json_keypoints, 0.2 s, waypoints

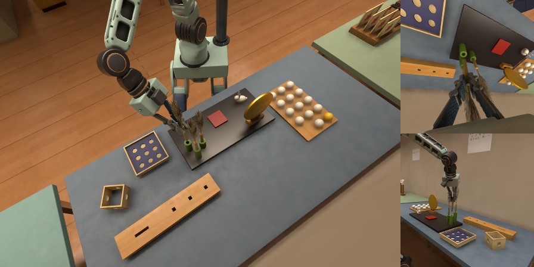R 494 -18 205, 19 49 -85, -93 37 1, 11. Base. Camera 821 99 772, -47 -8 -88, -2 100 -8
{"arm": {"points": [470.7, -77.7, 306.8, 508.0, -24.1, 204.9, 479.2, -12.6, 205.1]}, "base": [0.0, 0.0, 0.000]}

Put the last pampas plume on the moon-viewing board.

{"arm": {"points": [470.0, -77.1, 300.9, 505.9, -23.1, 198.9, 479.6, -12.6, 199.1]}, "base": [0.1, -0.1, 0.000]}
